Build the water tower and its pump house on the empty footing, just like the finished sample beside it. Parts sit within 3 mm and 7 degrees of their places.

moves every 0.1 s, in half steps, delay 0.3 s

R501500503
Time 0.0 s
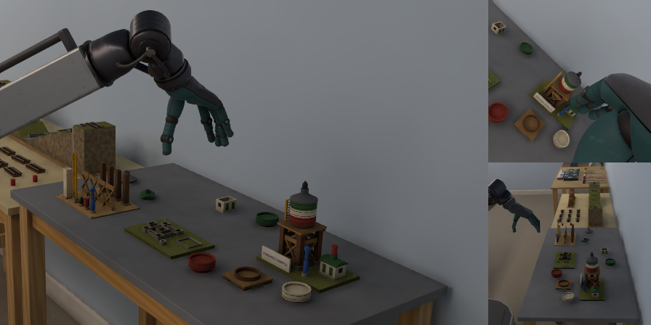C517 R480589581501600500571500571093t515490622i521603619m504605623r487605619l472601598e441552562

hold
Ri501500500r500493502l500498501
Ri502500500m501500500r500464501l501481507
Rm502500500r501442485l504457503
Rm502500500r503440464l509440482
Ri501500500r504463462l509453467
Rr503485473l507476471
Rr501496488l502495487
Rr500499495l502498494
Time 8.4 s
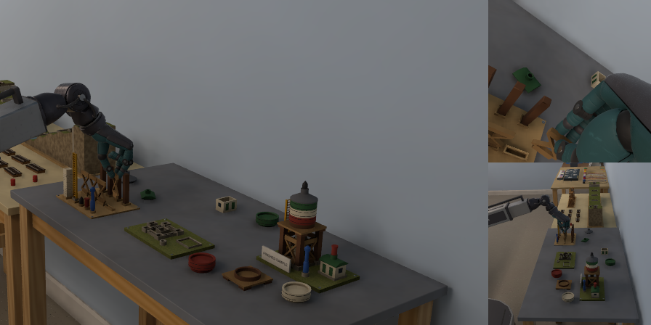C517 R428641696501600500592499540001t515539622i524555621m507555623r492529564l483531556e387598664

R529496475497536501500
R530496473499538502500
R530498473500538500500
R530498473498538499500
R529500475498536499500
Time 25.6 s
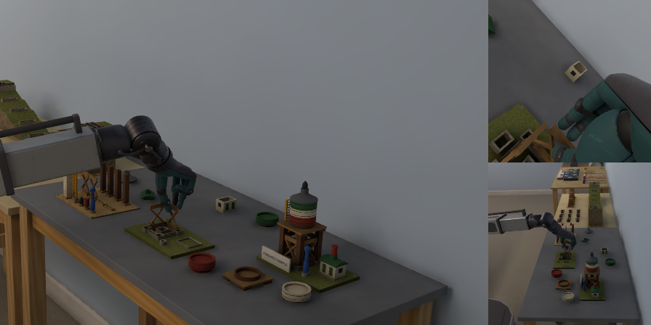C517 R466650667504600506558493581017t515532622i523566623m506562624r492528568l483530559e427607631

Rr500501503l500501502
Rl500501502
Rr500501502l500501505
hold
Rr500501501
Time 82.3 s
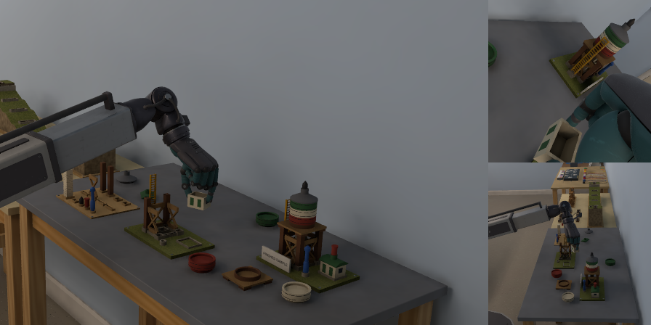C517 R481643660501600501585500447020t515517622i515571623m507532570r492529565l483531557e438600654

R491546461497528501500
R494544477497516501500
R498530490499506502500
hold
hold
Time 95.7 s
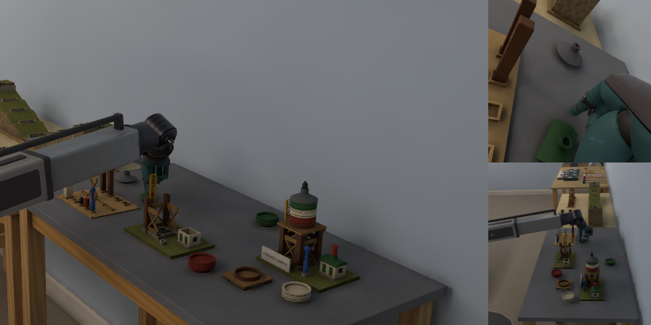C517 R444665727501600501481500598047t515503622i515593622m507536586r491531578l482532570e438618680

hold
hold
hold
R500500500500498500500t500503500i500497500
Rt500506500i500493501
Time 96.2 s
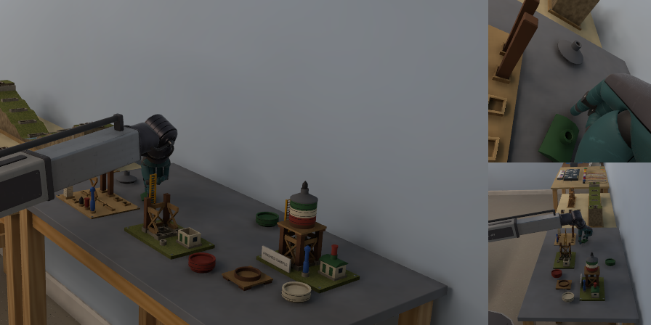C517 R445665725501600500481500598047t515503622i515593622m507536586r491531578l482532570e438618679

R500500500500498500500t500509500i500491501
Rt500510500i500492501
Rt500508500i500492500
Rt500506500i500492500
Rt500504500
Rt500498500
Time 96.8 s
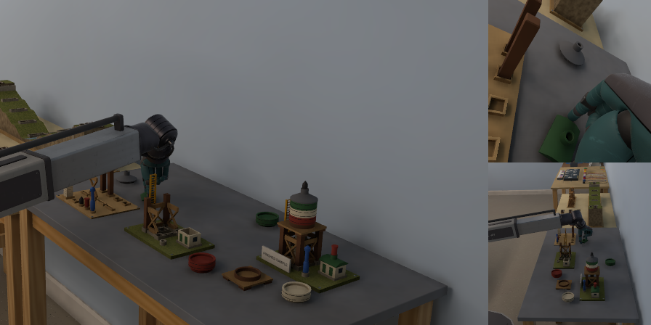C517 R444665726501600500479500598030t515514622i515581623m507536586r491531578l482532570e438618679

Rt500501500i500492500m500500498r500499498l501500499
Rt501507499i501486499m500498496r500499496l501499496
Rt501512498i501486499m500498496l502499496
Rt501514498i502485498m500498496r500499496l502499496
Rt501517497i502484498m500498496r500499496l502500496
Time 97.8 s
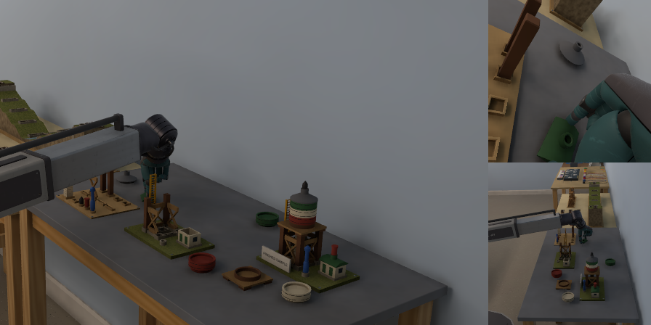C517 R444665725501600500479500598024t515515622i516575623m507533578r492529571l484530562e438618679

R501464498500502500500t500506499i501492499m500500497r500500496l500501499
R505434491500508500500t500510498i501489499m500500498
R508412484500516500500t500513498i501487499m500501498
R514414473500526500500t500515497i501485498m500501498r500500497l501500500
R516426465500532500500t501512498i502485498m500500498
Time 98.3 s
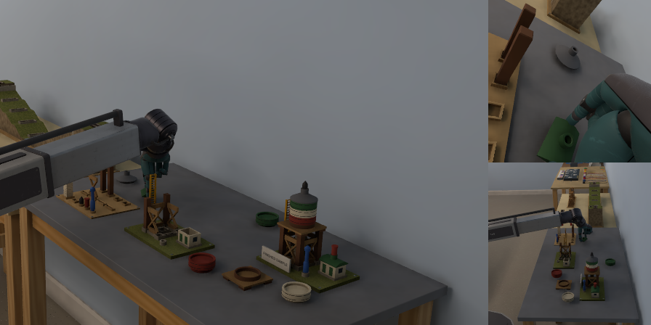C517 R445657725501600500482500598024t515515622i515575623m507532573r492528566l483531558e437611678

R518440462500536500500t501509499i502489499
R518450462500538500500t500507499i501491499r500501498
R518460462500538500500t500507499
R518466462500538500500m500500501l500500502
R518474465498536499500t500510498i501490499
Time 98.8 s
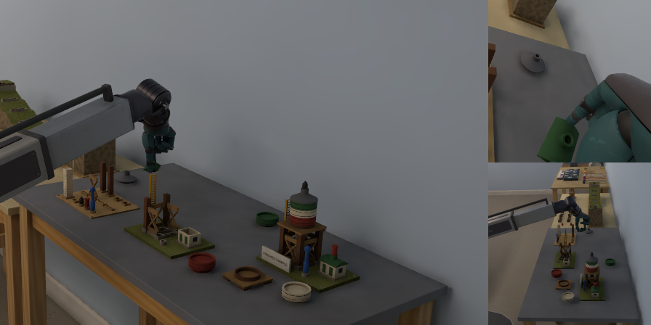C517 R448639716501600501511499599024t515514622i515575623m507532570r492528565l484531557e433596669

R518476462498536499500t500512498i501488499l500500501
R518478462500538500500m500500499
R518480462500538500500i502487499l501500500
R518482462497536501500t501509499i502488499r499500498
R517486464497536501500t501506499i501491499
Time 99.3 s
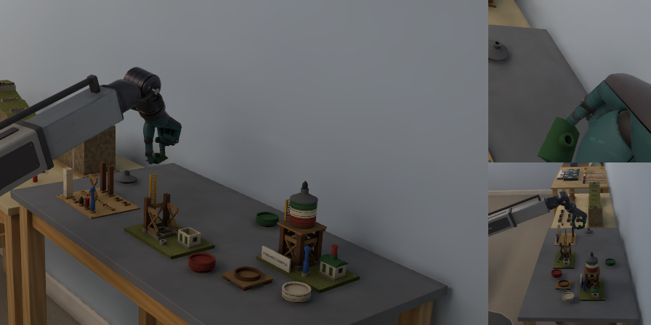C517 R452631706501600501544499590024t515515622i515575623m507532571r492529565l483531557e428589661

R518488465500536500500t500504499i500493499m500501502r499500499l500500502
R518488465501536498500t500503499i500494499m500501504r500500502l500500504
R518490462498538499500t500504499m500501506r500501503l501501505
R518492462498538499500t500510498i501489499m500500504
R517494464498538499500t501515497i502483498m500499500r500500498l501500501
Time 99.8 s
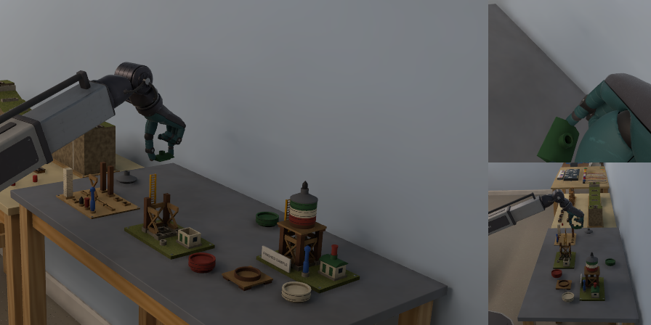C517 R457627696500600501572499570025t515514622i515575623m507533572r492529565l483530558e424586656

R517494464498536499500t501516497i502482498m500500497r500500496l501500499
R518496462499536502500m500500496l500500498
R519496463500538500500t501513498i502483498m500500497r500500496l500500498
R519498463498538499500t500511498i501486498m500500498
R517500464498536499500t500508499i501490499m500500498l501500499
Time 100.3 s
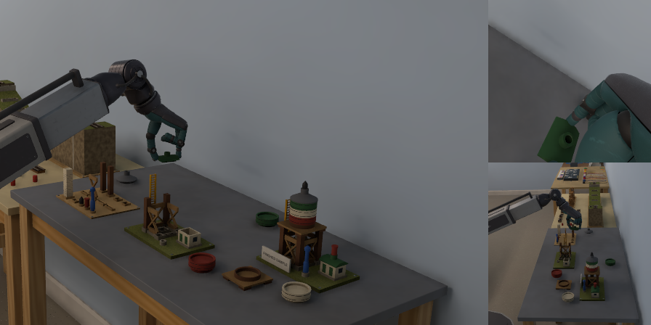C517 R461625686500600500591500541023t515515622i515575623m507533573r492530566l483531559e422585653

R517502464498536499500t500505499i501492499m499500500l501500501
R517502464499538502500t500504499i501493499m500500502r499500500l501500503
R518504462499538502500t500504499m500500504r499500502l501500504
R519506463498536499500t500508499i500491500m500500504r499500502
R519508463498536499500t500513498i501486499m500500502
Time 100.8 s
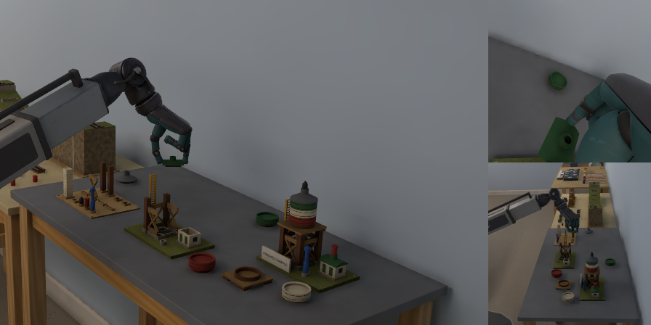C517 R465625676500600500600500508024t515514622i515575623m507533571r492529564l483531558e423585652

R517508464498536499500t501516497i502483498m500500499r500500497l501500500
R517510464500538500500t501510498i502487498m500500497r500500496l501500498
R518514462499538502500t501507499i501491499m500500497
R519516463499538502500t500505499i500493499m500500499l501500500
R518518465498536499500m500500502r499500500l501501502
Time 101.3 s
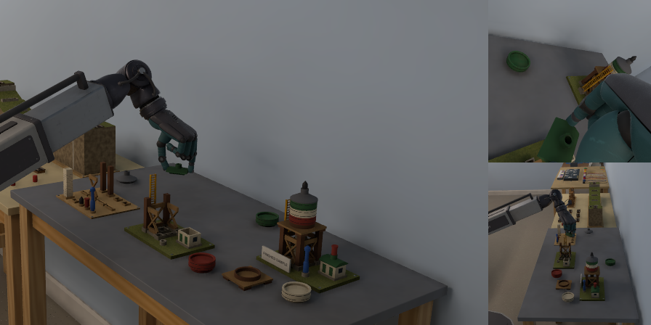C517 R470627666501600500596500474024t515515622i515574623m507533573r492529566l483530559e426586652

R517522464498536499500t500506499i501491499
R518526462499536502500t500511498i501488499m500500501r500500499
R518534462499536502500t501513498i502486499m500500498l501500500
R517544464498538499500t501514497i502485498r500500497l501500499
R515562467498534499500t500511498i501486498m500500498
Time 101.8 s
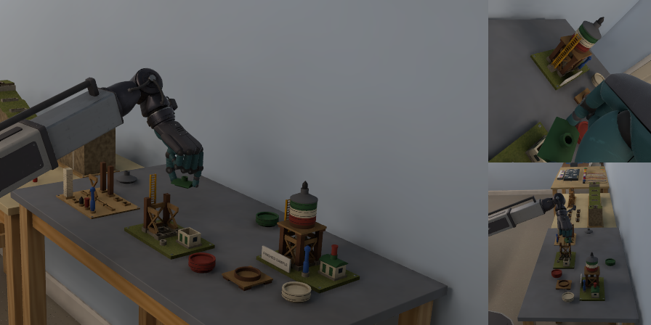C517 R474633656500600500582500443024t515515622i515575623m507532573r492529566l483531559e432591652

R515576472500528500500t500508499i501490499m500500498
R509570482499516502500t500506499i501492499m500500499
R503554495499506502500t500507499i501491499m500500501l501500501
R500530500500502500500
Rt500512498i501487499m500500501
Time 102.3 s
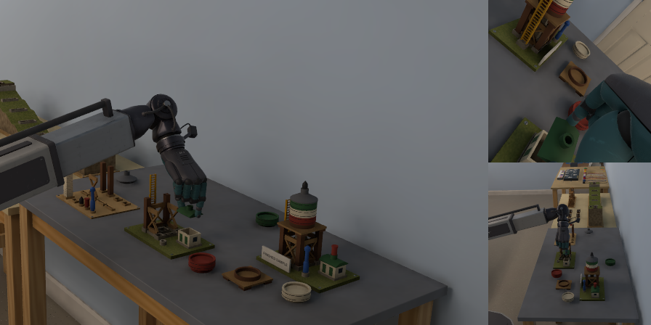C517 R477649648500600500564500423024t515514622i515575623m507532570r492529564l483531557e439605650

Rt501515497i502485498m500500499
Rl501500500
R503500499t501509499i501489499
R503504499t501508499m500500499
R503508499t501509499
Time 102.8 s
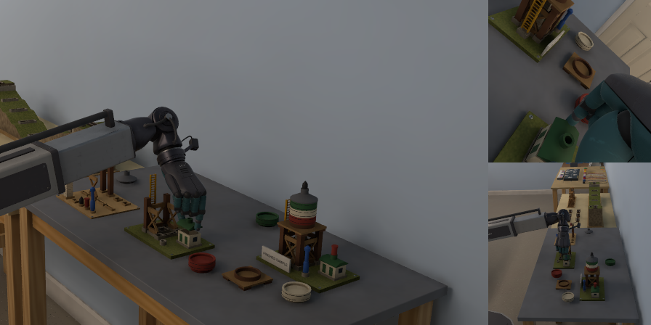C517 R477653648500600500563500422024t515515622i515575623m507532571r492529564l483531557e439608650

R503510499503500499500t500509499
R503508499t500507499i501491499m500500501
R500508500500500500500t500505499i501493499m500500502r499500500l501500502
R500508500t500504499i501494499m500501504r499500502l501500504
R502508501t500507499i500493500m500501505r499500503l501500505
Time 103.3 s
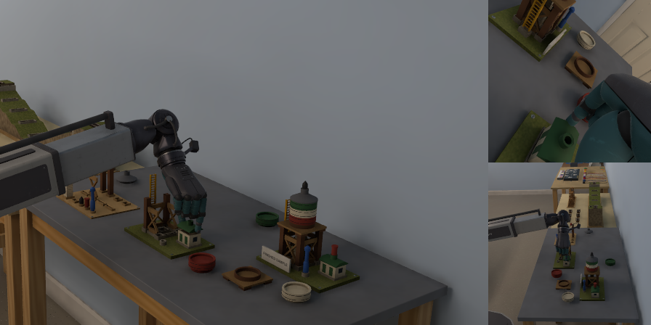C517 R478655648500600501563500423024t515514622i515575623m507532570r492529564l483531557e439609650

R503508499t501512498i501488499m500500503r500500501l501500503
Rt501516497i502483498m500500499r500500498l501500500
Rt500511498i501487498m500500497r500500496l501500498
Rt500507499i501491499m500500497
Rt500505499i500493499m500500499
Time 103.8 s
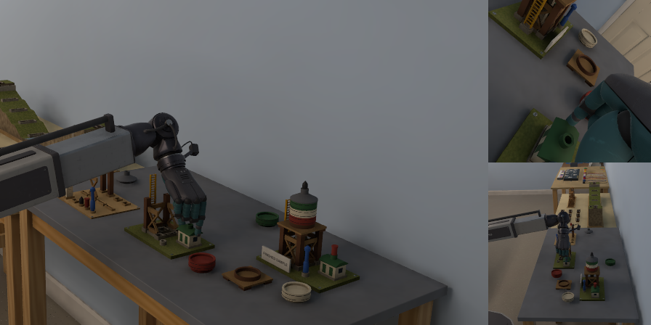C517 R478656648500600501563500423024t515515622i515575623m507533575r492529568l483530560e439611650

Rt500503500i500495500m500500501r500500499l500500501
Rt500501500i500498500m500500501r500500501l500500501
Rt500499500i500499500
Ri501500500
Ri500501500
Rt500499500i500501500
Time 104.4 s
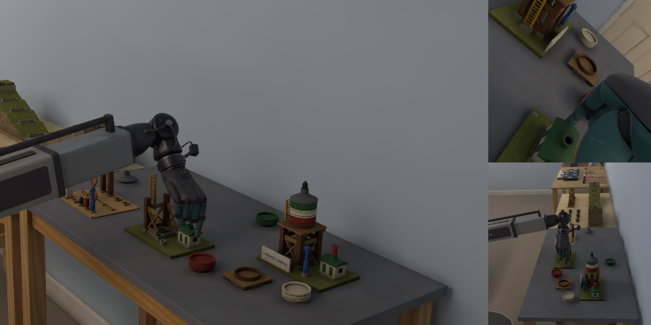C517 R478656648500600501563500423027t515513622i515576623m507533573r492529566l482530559e439611650

Rt500497500i500503500
Rt500494500i500508500m500501503r500500503l500500502
Rt500492499i500511499m500500506r499501505l500501505
Rt500495499m499502510r499501506
Rt500499500m499502510r499502505l501500506
Rt500502501i500501500m499503507r500502504l501500505
Rr500501503l500500504
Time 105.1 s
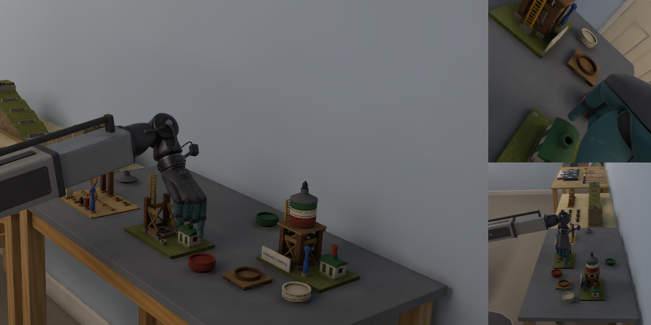C517 R478656648500600501563500423040t515505622i515587623m507533579r492530571l482531563e439611650

Rt500501500m500501502r500500502
Rr500500502l500501502
Rl500501502
Rr500500501
Rl500501502
hold
R502498501
R502488501
R500476500
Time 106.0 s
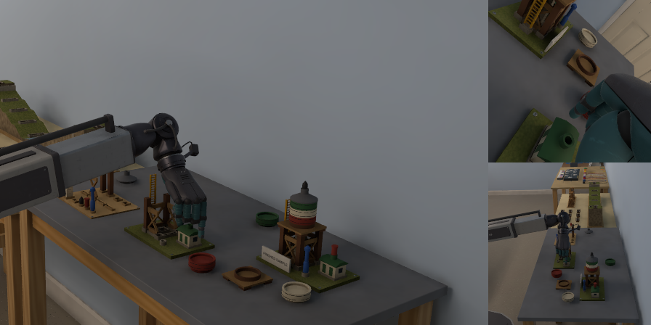C517 R478656648500600501563500423040t515507622i515588622m506536587r492531578l482532570e439611650

R500456500
R502438501
R503442499
R503456499
R500476500
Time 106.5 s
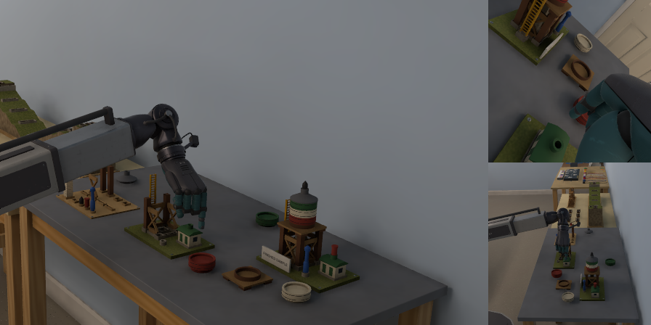C517 R478648648500600501563500423040t515507622i515588622m506536587r492531578l482532570e439603650

hold
hold
hold
hold
hold
R502502501
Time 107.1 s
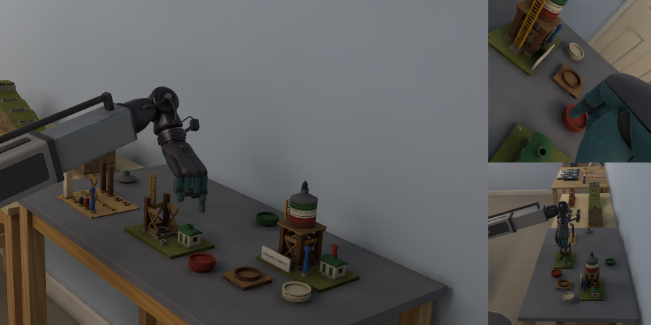C517 R477641648500600501563500423040t515507622i515588622m506536587r492531578l482532570e439598650

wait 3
Ri500501500m500500501
Rt500496501i502505500m499505509
Rt500490500i505510498m498525528
Rt500486500i505513497m498545533
Rt500488499i506510497m501553524
Rm502544509
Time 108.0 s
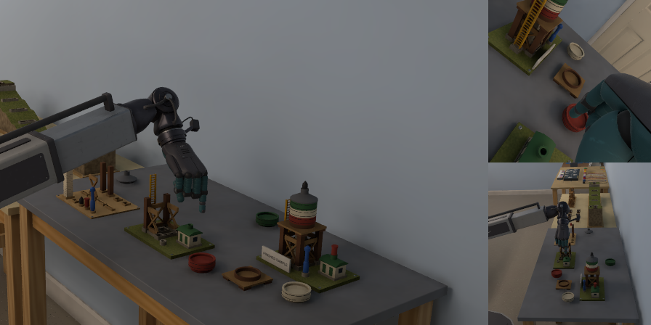C517 R477642648500600501563500423046t515504623i516591622m506539593r492531578l482532570e439598650

Rm502527501
Ri501501500
hold
R502492501t500505500i500497501m500494500
R499476502t500508500i500494502m500490500
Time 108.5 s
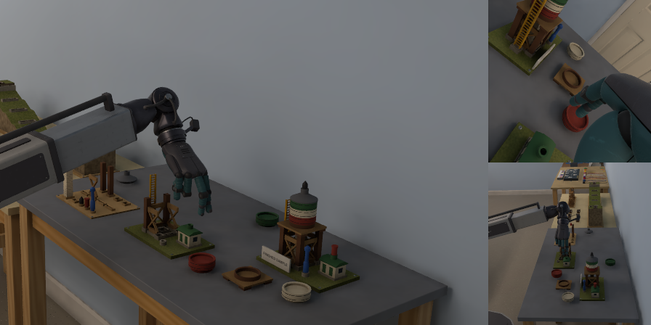C517 R477642648500600501563500423093t515491622i523603619m506603623r492531578l482532570e439598650

R489454512500492500500t500511500i500491502m500488500
R475432527502482501500t500511500i500490502m500489500
R460428542503472499500t500511500i500491502m500489500
R450442553503466499500t500511500i500492501m500489500
R445462559503462499500t500509500i500491501m500489500
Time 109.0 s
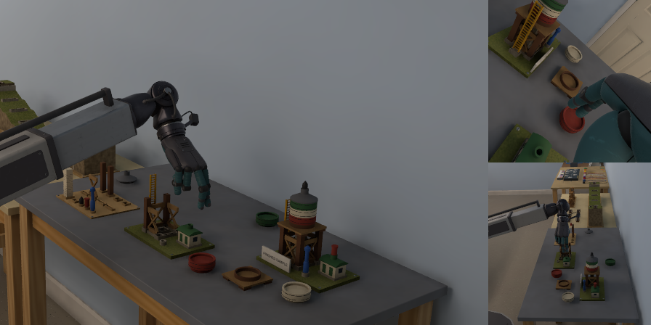C517 R476635650500600501566500425079t515500622i523596621m506594623r492531578l482532570e436590652

R444478561503462499500t500507500i500490500m500489500
R444486561504462500500t500505500i500490500m500489500
R445492559504462502500t500505500i500490500m500490500
R445498559504462502500t500506500i500489500m500495500
R444502561504460500500t500507500i500495500m500497500
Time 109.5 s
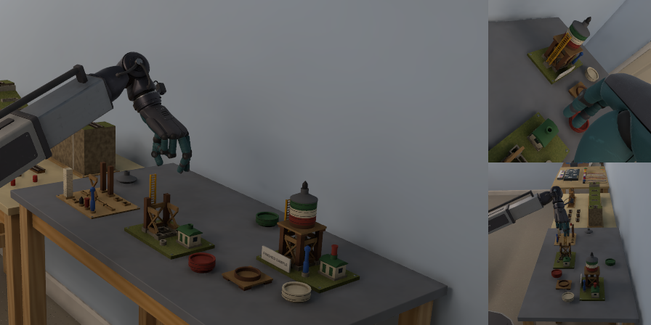C517 R461623665501600503587501450049t515515622i523581623m506576623r492531578l482532570e419582656

R445506559504462500500t500507500i500495500
R443510558504462500500t500499500i500499500
R445512559504462500500t500503499i500495499m500497499r500500499l501500500
R445514559504462500500t500501500i500499500m500499500r499500500l500501501
R445518559504462500500t500502500i500501500
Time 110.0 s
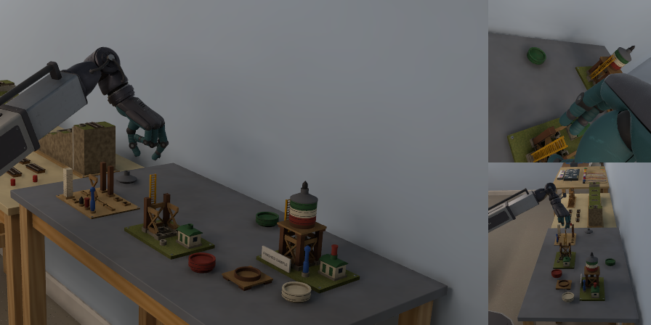C517 R446623681499600505599502483030t515524622i523569623m506568623r492531578l482532570e405583660

R445522559504462502500t500505499i500499500m500498500r500500499l501500500
R445524557502462501500t500501500i501500500m500501500r501500500l501500500
R445528559504460500500t500501500i501500500m500501500
R445530559504460500500t500506499i500498500m500498499r500499498l501500499
R445534557504462500500t500501500i499500500m500501500r499500500l500500501
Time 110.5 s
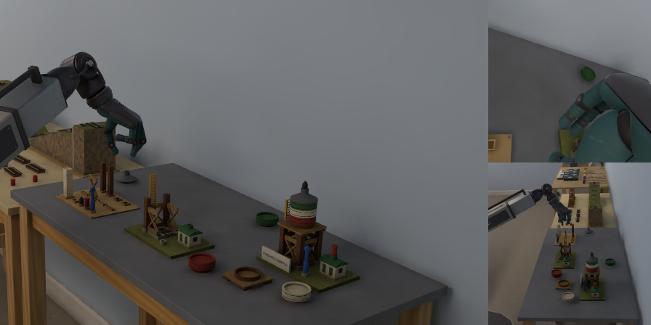C517 R430627697497600507598501519025t515526621i523567623m506566623r491532578l482532570e394587664

R445544559504462502500t500502500i499499500m500499500r500500499l500500501
R447552558504462502500t500498501i500501500m500502501r500500501
R456556549504468500500r500499500
R473552531504480500500r500500499
R488538514502490501500r500500499
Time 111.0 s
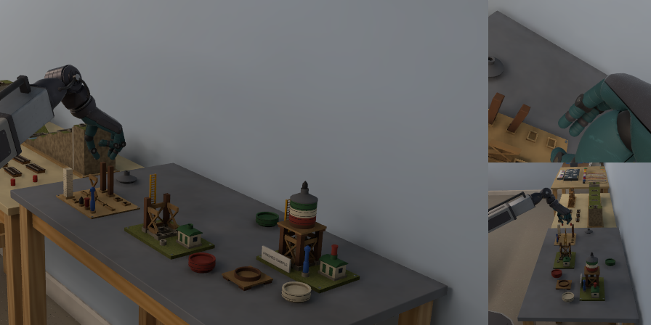C517 R416635711496600508587500549023t515529621i523567623m506567622r491532578l482532570e387594668

R498520504
hold
R503500499
hold
hold
